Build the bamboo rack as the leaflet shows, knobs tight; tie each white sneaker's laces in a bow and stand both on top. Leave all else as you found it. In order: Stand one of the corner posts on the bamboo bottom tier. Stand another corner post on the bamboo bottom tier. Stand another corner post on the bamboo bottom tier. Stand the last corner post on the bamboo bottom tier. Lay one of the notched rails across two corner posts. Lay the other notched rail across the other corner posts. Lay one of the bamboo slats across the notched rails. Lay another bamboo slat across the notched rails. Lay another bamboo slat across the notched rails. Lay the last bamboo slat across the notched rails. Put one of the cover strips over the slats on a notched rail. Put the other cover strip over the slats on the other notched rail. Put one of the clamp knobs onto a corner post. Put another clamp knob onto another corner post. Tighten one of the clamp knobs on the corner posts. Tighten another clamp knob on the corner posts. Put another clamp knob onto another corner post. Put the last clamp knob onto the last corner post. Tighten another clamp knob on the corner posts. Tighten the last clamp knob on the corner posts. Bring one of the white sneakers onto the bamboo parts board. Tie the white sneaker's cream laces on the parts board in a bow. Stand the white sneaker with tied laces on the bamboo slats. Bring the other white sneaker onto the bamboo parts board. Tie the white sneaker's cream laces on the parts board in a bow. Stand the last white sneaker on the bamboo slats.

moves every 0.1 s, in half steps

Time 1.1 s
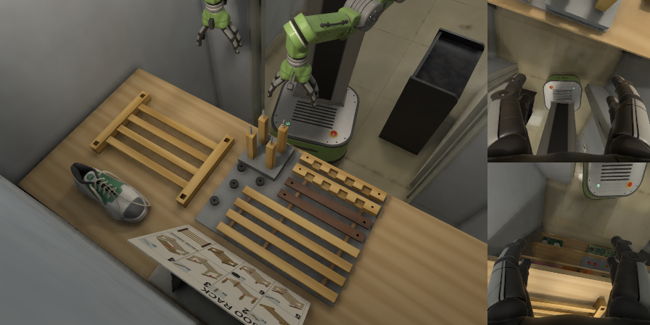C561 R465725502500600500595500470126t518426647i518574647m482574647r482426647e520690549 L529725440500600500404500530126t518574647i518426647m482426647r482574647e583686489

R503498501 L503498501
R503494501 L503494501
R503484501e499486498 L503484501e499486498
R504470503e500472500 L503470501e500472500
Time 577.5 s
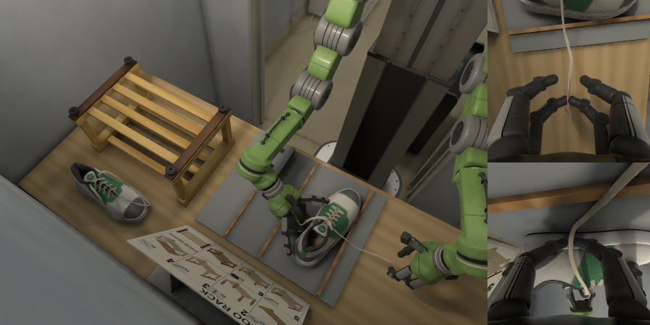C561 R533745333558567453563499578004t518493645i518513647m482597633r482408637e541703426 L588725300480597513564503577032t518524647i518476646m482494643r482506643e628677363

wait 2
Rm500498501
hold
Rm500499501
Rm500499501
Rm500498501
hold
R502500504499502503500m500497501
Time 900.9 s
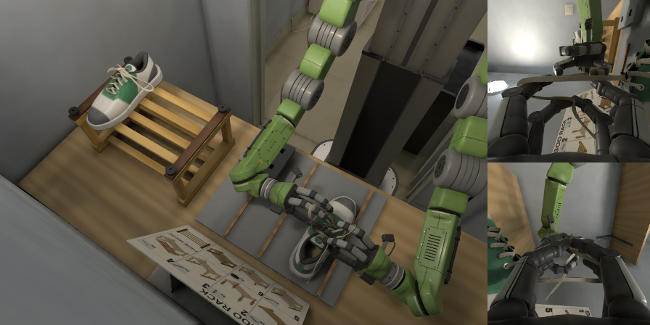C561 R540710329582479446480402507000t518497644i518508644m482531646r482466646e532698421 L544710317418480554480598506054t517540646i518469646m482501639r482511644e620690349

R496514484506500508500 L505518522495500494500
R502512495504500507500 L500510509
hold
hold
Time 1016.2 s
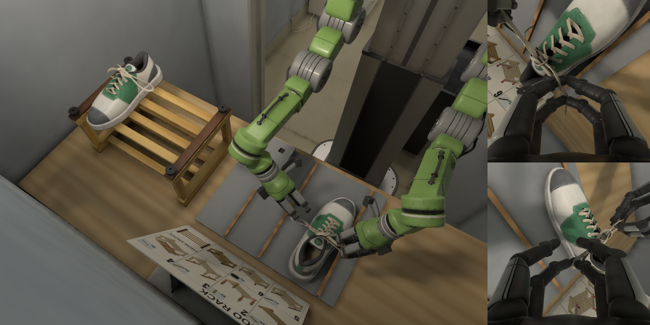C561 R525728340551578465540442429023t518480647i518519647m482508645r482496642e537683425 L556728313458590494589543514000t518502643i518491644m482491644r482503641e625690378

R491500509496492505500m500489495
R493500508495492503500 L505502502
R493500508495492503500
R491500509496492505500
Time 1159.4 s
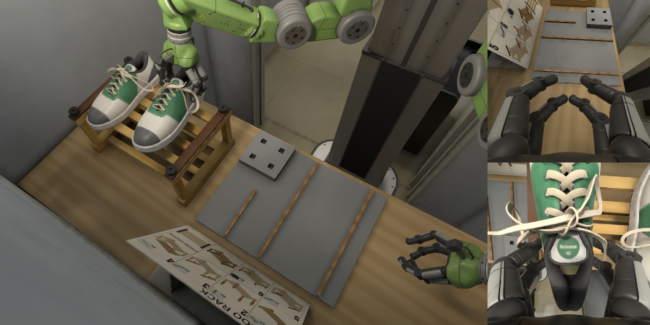C561 R447687415489597478413501549069t518456646i518540646m482543646r482457646e523659444 L587706302439571536551500586033t518525647i518475646m482492647r482508646e633659357

R502528512507516496500
R501508506
hold
R504494503499500503500
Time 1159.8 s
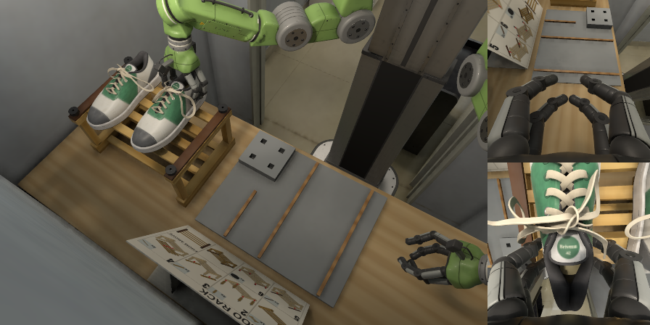C561 R447691416489598483417501555069t518456646i518540646m482543646r482457646e523660444 L587706302439571536551500586033t518525647i518475646m482492647r482508646e633659357

hold
hold
hold
hold
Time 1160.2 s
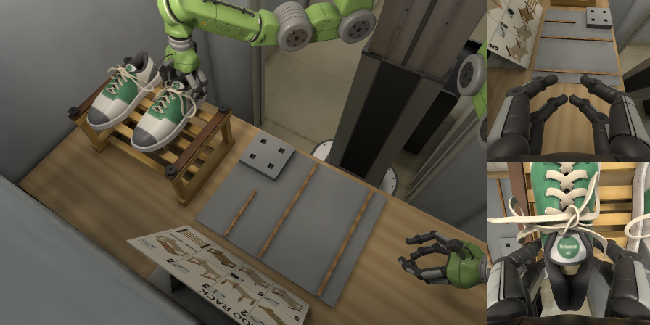C561 R447691416489598483417500555069t518456646i518540646m482543646r482457646e523661444 L587706302439571536551500586033t518525647i518475646m482492647r482508646e633659357

R502496499
R504496498
hold
hold
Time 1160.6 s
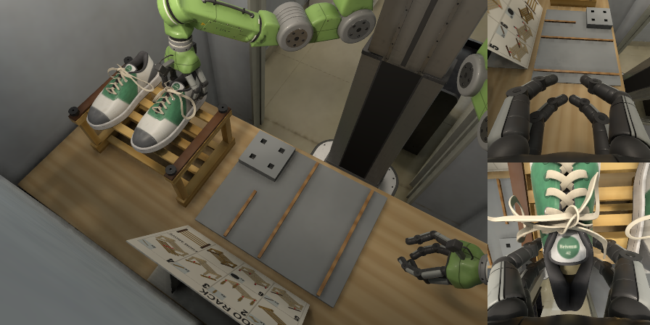C561 R447691416489598483417500555069t518456646i518540646m482543646r482457646e523661444 L587706302439571536551500586033t518525647i518475646m482492647r482508646e633659357

hold
hold
hold
R503500501
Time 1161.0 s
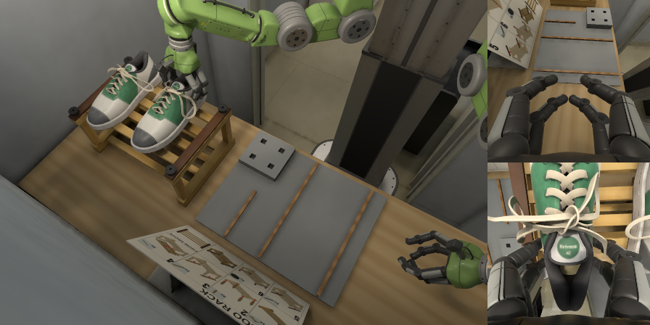C561 R447691416489598483417500555069t518456646i518540646m482543646r482457646e523661444 L587706302439571536551500586033t518525647i518475646m482492647r482508646e633659357

R503506501
R503510501500500500500e496512497
R503512501502500499500
R503514501502500499500
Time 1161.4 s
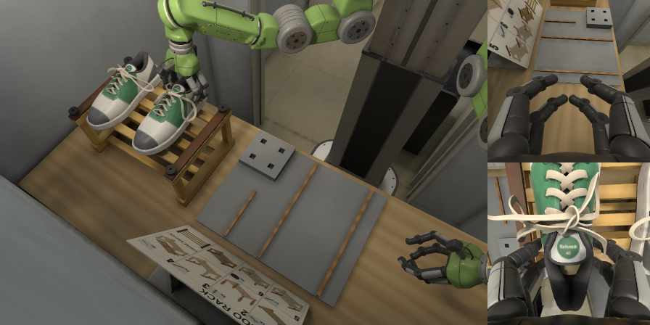C561 R447694416489598484417500555069t518456646i518540646m482543646r482457646e523663444 L587706302439571536551500586033t518525647i518475646m482492647r482508646e633659357

R503514501502500499500
R502512504502500499500
R502508504
Re495508496
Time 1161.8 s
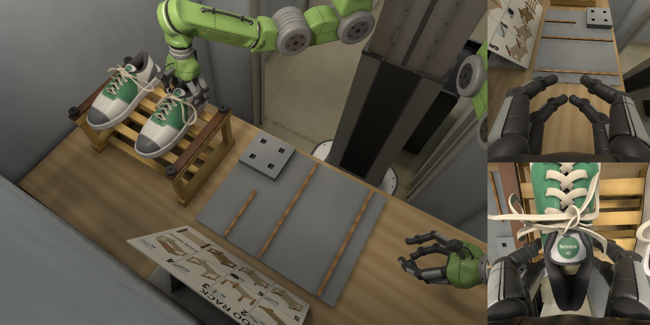C561 R447697416491599486417500555069t518456646i518540646m482543646r482457646e523664443 L587706302439571536551500586033t518525647i518475646m482492647r482508646e633659357

R503498501
hold
hold
R503500501500500500500m500454486
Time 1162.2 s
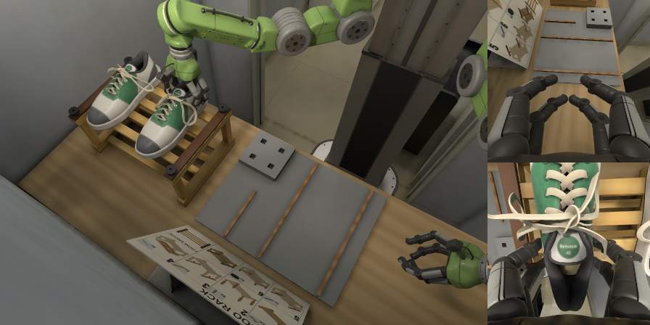C561 R447697416491599486417500555069t518456646i518541646m482543646r482457646e523664443 L587706302439571536551500586033t518525647i518475646m482492647r482508646e633659357

Rt500521497i500466492m500465493r500535493
Rt500499502i500496502m500494502r500506502
Rt500482501i500520501m500518501r500482501
Rt500481500i500525500m500523500r500477500
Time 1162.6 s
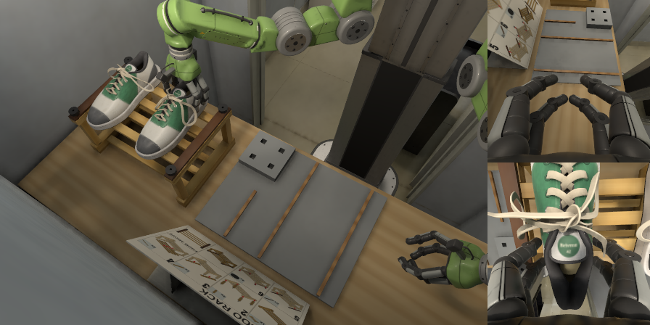C561 R448697416491599486417500555088t518446648i518550649m482551648r482449648e522664443 L587706302439571536551500586033t518525647i518475646m482492647r482508646e633659357

Rt500481498i500525498m500524498r500477498
Rt500492499i500511498m500510498r500490498
Rt500498499i500502499m500502499r500498499
Rt500501500m500498500r500501500
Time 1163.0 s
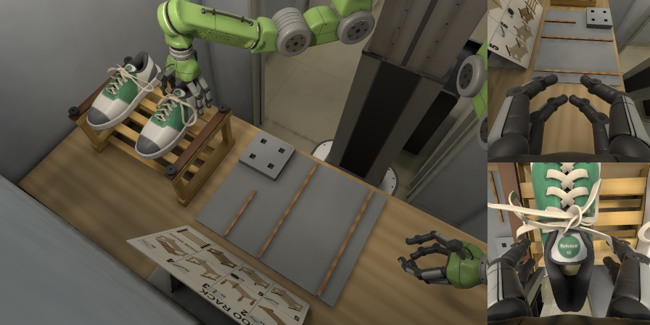C561 R447698416491599486417500555116t518434647i518566647m482566646r482434646e523664443 L587706302439571536551500586033t518525647i518475646m482492647r482508646e633659357

Rr500501500
Rt500501500
hold
hold
R503478505e495494498
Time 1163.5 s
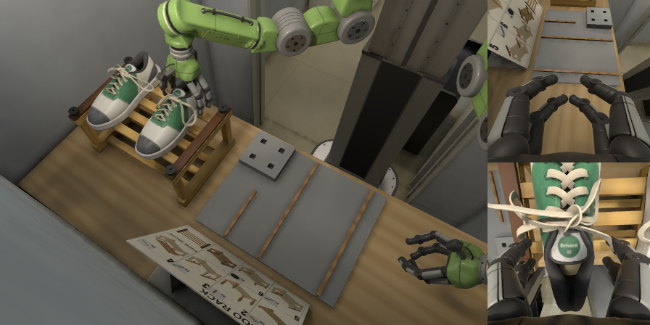C561 R448697416491599486417500555114t518435647i518565647m482565647r482435647e523664443 L587706302439571536551500586033t518525647i518475646m482492647r482508646e633659357

R506456508e492484497
R507440510e490476498
R507438510e490468498 Le499500498
R505444509
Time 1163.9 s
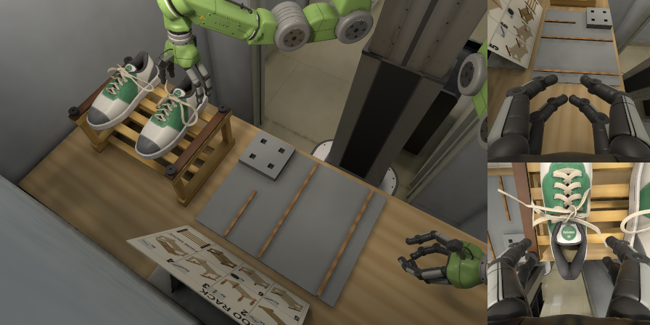C561 R449685417490599486417500555114t518435647i518565647m482565647r482435647e521660443 L587706302439571536551500586033t518525647i518475646m482492647r482508646e633659357

R503464505e492480497
hold
hold
hold
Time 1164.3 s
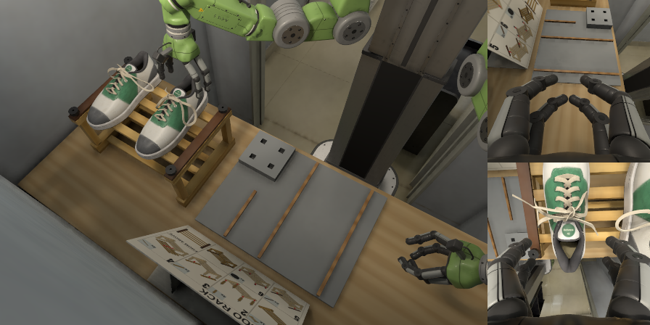C561 R449682418491599486417500555114t518435647i518565647m482565647r482435647e520657443 L587706302439571536551500586033t518525647i518475646m482492647r482508646e633660357

hold
hold
hold
R502500504
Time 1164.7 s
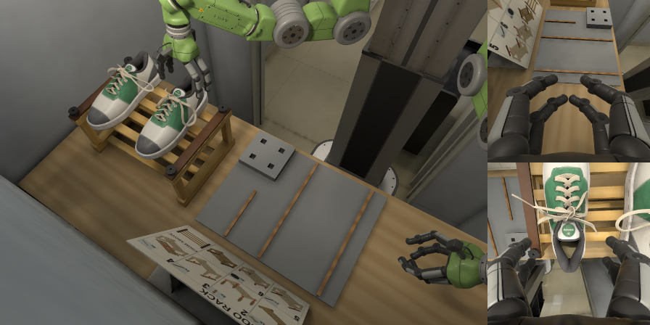C561 R449682418491599486417500555114t518435647i518565647m482565647r482435647e520657443 L587706302439571536551500586033t518525647i518475646m482492647r482508646e633660357

R502500504
hold
hold
hold
R503482501488498506500 L490486503501500502500
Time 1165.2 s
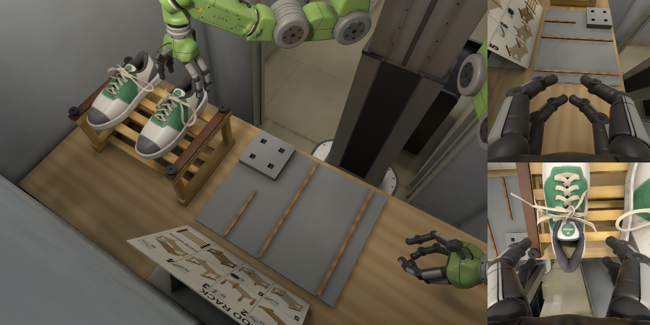C561 R449683418491599486417500555114t518435647i518565647m482565647r482435647e520657443 L587706302439571536551500586033t518525647i518475646m482492647r482508646e633660357

R501466502476496515500e508506507 L477472503e491496496
R498458501471496517500 L469460505502502504500e489498492
R495460496471494517500e503510510 L464456505503502505500e487496489
R484464486472492516500e502504508 L462454504503502505500e485488488
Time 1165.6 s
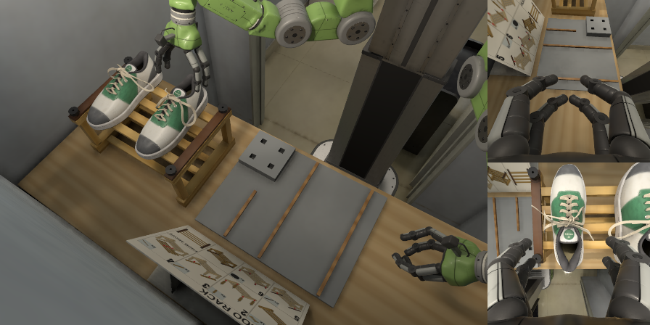C561 R448675417481593468415500552114t518435647i518565647m482565647r482435647e523660447 L581699303438569538552500586033t518525647i518475646m482492647r482508646e631659356

R471466474472492516500e498496505 L459452503503502505500e485486488
R460476467475494513500e499498503 L456450502503502505500e484490486
R455482460480494510500 L454450503503504505500e482486487
R454484459482492509500 L457450504503502505500
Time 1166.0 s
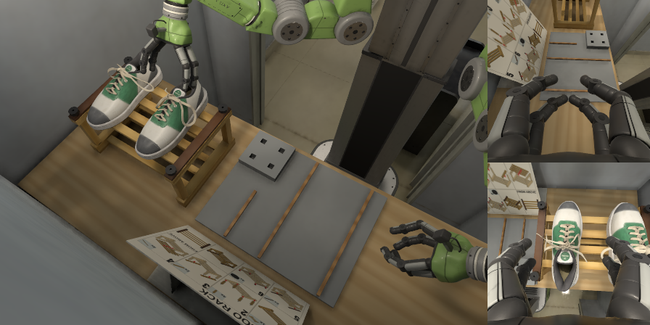C561 R440669410474584452412501548114t518435647i518565647m482565647r482435647e520658448 L571689304437566540554500584033t518525647i518475646m482492647r482508646e628656353

R454484459482492509500 L458450506503502505500e483484489
R455482460482494509500e478504496 L460452505503502505500e484490486
R455482460482494509500 L464454505503502505500e484490486
R458482463484494508500 L471458504
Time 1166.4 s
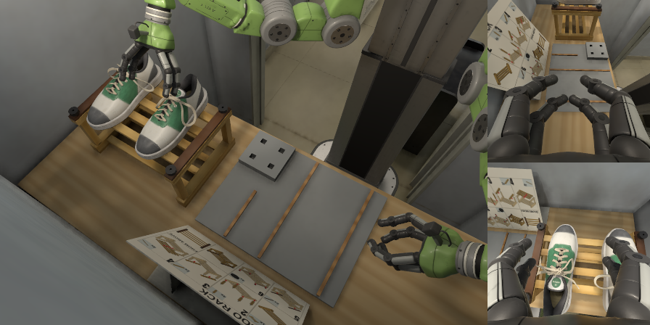C561 R429666401472575441410501543114t518435647i518565647m482565647r482435647e512658446 L562679304435563542555500584033t518525647i518475646m482492647r482508646e624652351

R466488468486494507500 L475468504502502504500
R481492481 L485480501
L496492502
hold
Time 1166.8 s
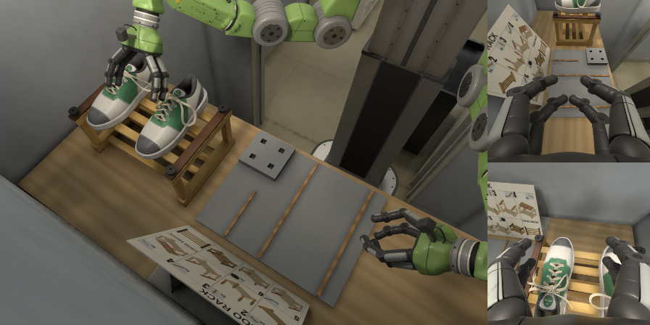C561 R424664396472571435408501540114t518435647i518565647m482565647r482435647e508657446 L558674305435562544556500583033t518525647i518475646m482492647r482508646e622650350

hold
hold
hold
L504500498
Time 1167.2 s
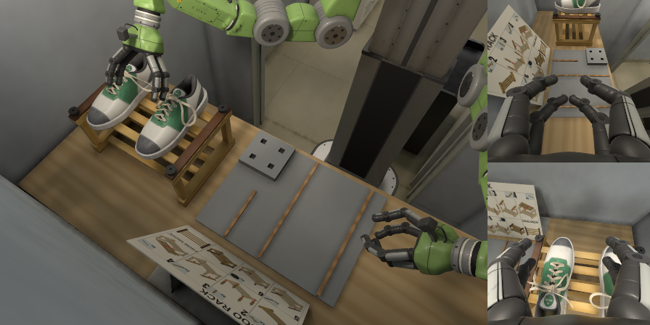C561 R424664396472571435409500541114t518435647i518565647m482565647r482435647e509657446 L558674305435562544555500583033t518525647i518475646m482492647r482508646e622650350

hold
L504500500
hold
hold
hold
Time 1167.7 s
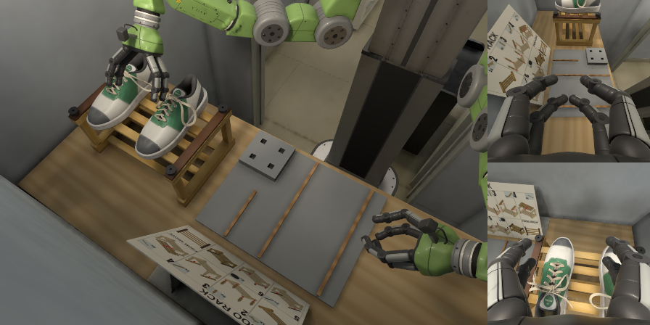C561 R424664396472571435409500541114t518435647i518565647m482565647r482435647e509657446 L559674304435562544555500583033t518525647i518475646m482492647r482508646e623650350

hold
R504498500 B500499500
R505498497 B500498500
R507498496 B499497500
R507498496 B499497500
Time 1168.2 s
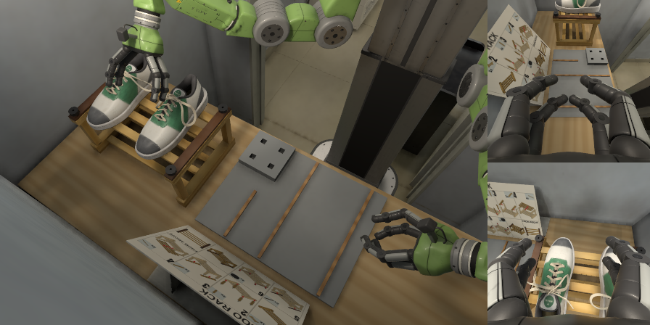C561 R424664396472571435409500541114t518435647i518565647m482565647r482435647e508658446 L558674305435562544555500583033t518525647i518475646m482492647r482508646e622650350

R510498497 B499496500
R511498494 B499494500
R512498492 B499493500
R512498492 B499493500
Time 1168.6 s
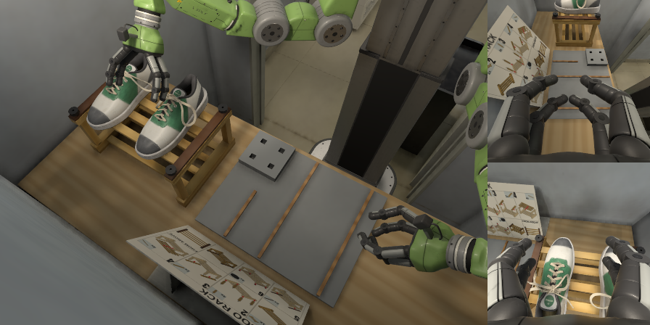C561 R424664396471571435409500541114t518435647i518565647m482565647r482435647e508658447 L557674306435562544555500583033t518525647i518475646m482492647r482508646e620650352

R513500491 B498492500
R516500487 B498491500
R519496488 B498491500
R519496488 B498490500
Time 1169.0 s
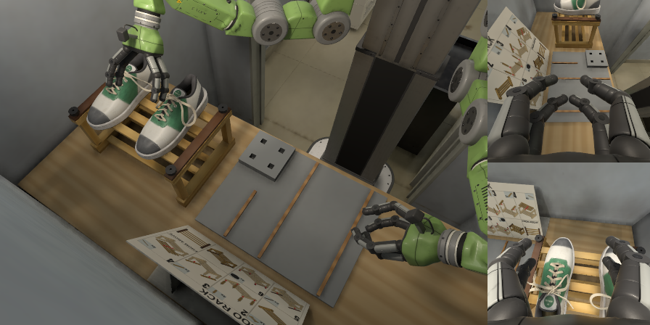C561 R424664396471571435409500541114t518435647i518565647m482565647r482435647e507659448 L554674309435562544555500583033t518525647i518475646m482492647r482508646e618650354

R519500485 B498489500
R519500485 B498488500
R519498484 B497488500
R520496483 B497487500
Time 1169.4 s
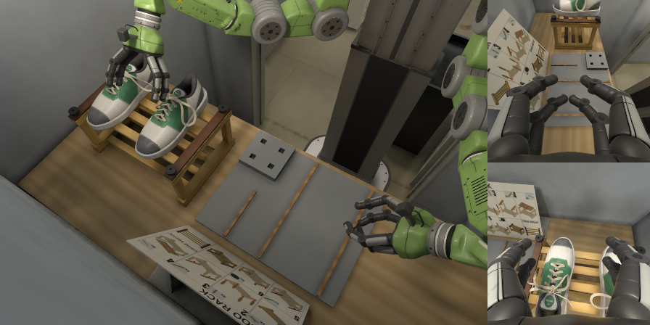C561 R424664395471571435409500541114t518435647i518565647m482565647r482435647e506660451 L550674312435562544555500583033t518525647i518475646m482492647r482508646e614650358

R523498484 B497486500
R523498484 B497485500
R524500481 B497485500
R526500480 B497485500
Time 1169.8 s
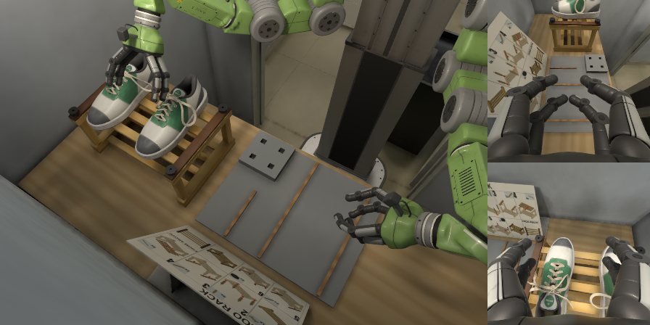C561 R424664396471571435409500541114t518435647i518565647m482565647r482435647e505661454 L546674317435562544555500583033t518525647i518475646m482492647r482508646e610650362

R526500480 B497485500
R525496478 B497484500
R527498479 B497483500
R527498479 B497483500
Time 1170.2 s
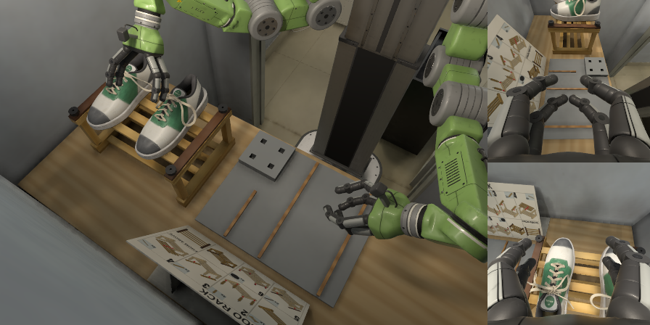C561 R424664395471571435409500541114t518435647i518565647m482565647r482435647e503662457 L542674321435562544555500583033t518525647i518475646m482492647r482508646e605650367

R526500480 B496483500
R527498477 B496483500
R529498478 B497483500
R529498478 B497483500
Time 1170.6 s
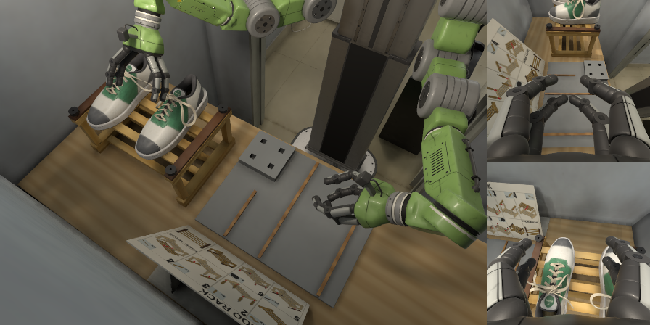C561 R424664396471571435409500541114t518435647i518565647m482565647r482435647e501663461 L536674327435562544555500583033t518525647i518475646m482492647r482508646e600650372

R528500476 B496482500
R527498475 B496482500
R527498477 B497482500
R527498479 B497483500
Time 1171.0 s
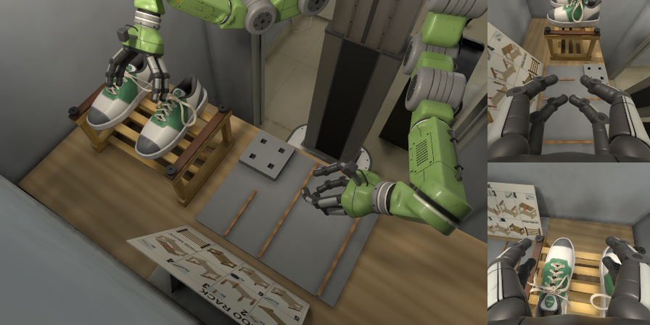C561 R424664395471571435409500541114t518435647i518565647m482565647r482435647e499664465 L530674332435562544555500583033t518525647i518475646m482492647r482508646e594650377

R529500478 B496483500
R529500478 B496483500
R527496479e506508490 B497483500
R526498480 B497483500
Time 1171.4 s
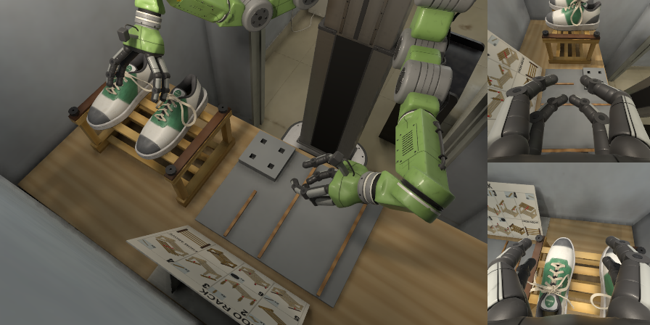C561 R425664395471571435409500541114t518435647i518565647m482565647r482435647e496665469 L525674337435562544555500583033t518525647i518475646m482492647r482508646e589650382

R525500478 B497484500
R525498478 B497484500
R524498481 B497485500
R524496481 B496485500
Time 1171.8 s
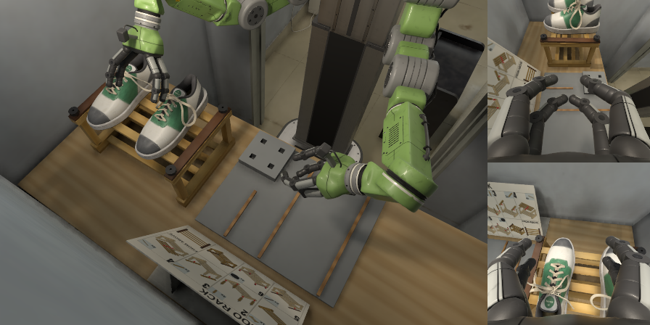C561 R424664395471571435409500541114t518435647i518565647m482565647r482435647e493665472 L520674342435562544555500583033t518525647i518475646m482492647r482508646e584650387

R525498483 B497486500
R525498483 B497486500
R521500485 B497486500
R519500484 B497487500
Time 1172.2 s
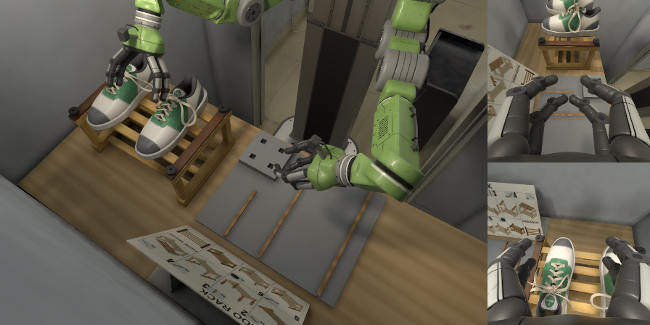C561 R424664396471571435409500541114t518435647i518565647m482565647r482435647e490666476 L516674346435562544555500583033t518525647i518475646m482492647r482508646e579650391

R519498485 B498488500
R518498486 B498489500
R519498485 B498489500
R517498489 B498490500
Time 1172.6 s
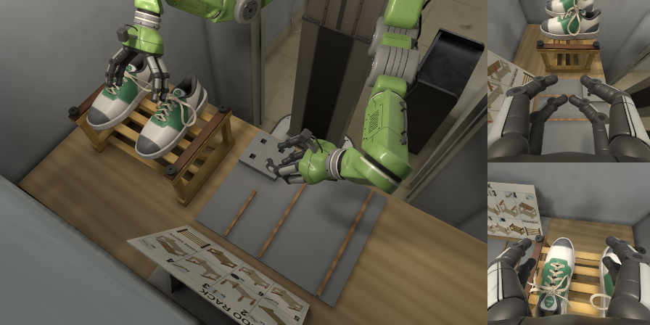C561 R424664395471571435409500541114t518435647i518565647m482565647r482435647e488666478 L512674350435562544555500583033t518525647i518475646m482492647r482508646e576650395

R515498490 B498491500
R513498491 B498492500
R513498491 B498492500
R512498492 B499493500
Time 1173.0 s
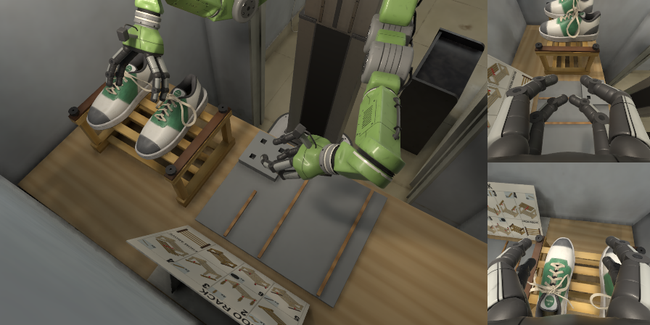C561 R424664396471571435409500541114t518435647i518565647m482565647r482435647e486666480 L509674352435562544555500583033t518525647i518475646m482492647r482508646e573650397

R511500494 B499494500
R509500495 B499495500
R507498496 B499496500
R506498499 B500497500
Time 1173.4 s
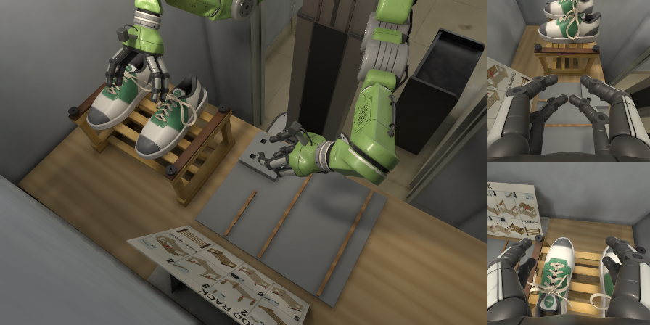C561 R424664396472571435409500541114t518435647i518565647m482565647r482435647e485666481 L508674354435562544555500583033t518525647i518475646m482492647r482508646e572650399

R506498499
hold
B499499500
R503498501
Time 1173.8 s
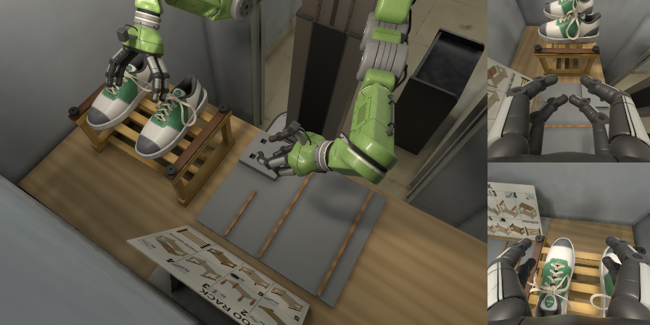C561 R424664395472571435409500541114t518435647i518565647m482565647r482435647e484666481 L507674354435562544555500583033t518525647i518475646m482492647r482508646e571650399

R504498500 B500498500
R504498500 B500498500
R505500497 B499497500
R507500496 B499496500
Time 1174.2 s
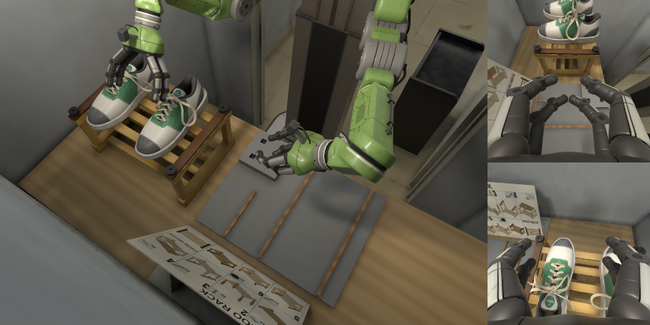C561 R424664395471571435409500541114t518435647i518565647m482565647r482435647e484666482 L507674355435562544555500583033t518525647i518475646m482492647r482508646e571651400

R509498495 B499494500
R509498495 B499494500
R511500494 B498493500
R512500494 B498492500
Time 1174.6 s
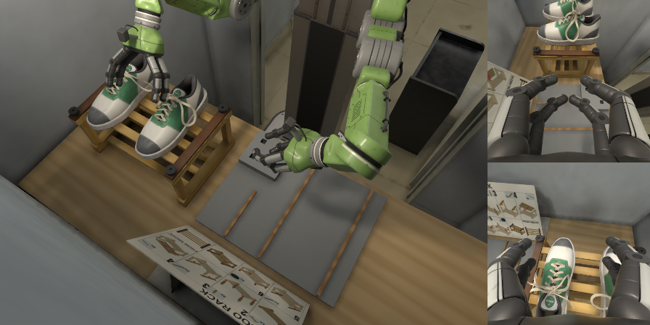C561 R424664395472571435409500541114t518435647i518565647m482565647r482435647e483666483 L505674356435562544555500583033t518525647i518475646m482492647r482508646e569650402

R513498491 B498491500
R513498491 B499491500
R514498488 B498491500
R514500488 B498491500
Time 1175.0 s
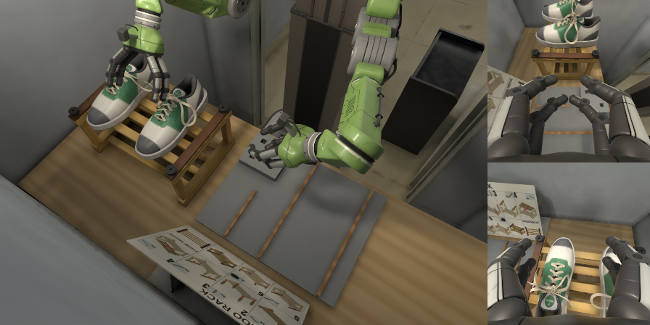C561 R424664395471571435409500541114t518435647i518565647m482565647r482435647e481666484 L502674359435562544555500583033t518525647i518475646m482492647r482508646e566650404

R517500489 B498490500
R519498488 B498489500
R516498487 B498489500
R516498487 B498489500
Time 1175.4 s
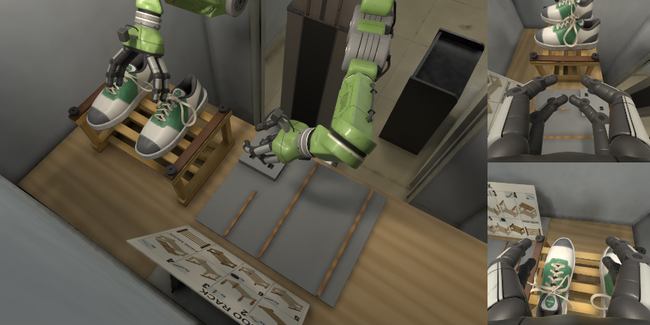C561 R424664395471571435409500541114t518435647i518565647m482565647r482435647e478666486 L499674362435562544555500583033t518525647i518475646m482492647r482508646e563650408

R517498489 B498489500
R516500487 B498489500
R518498486 B498490500
R518498486 B498490500
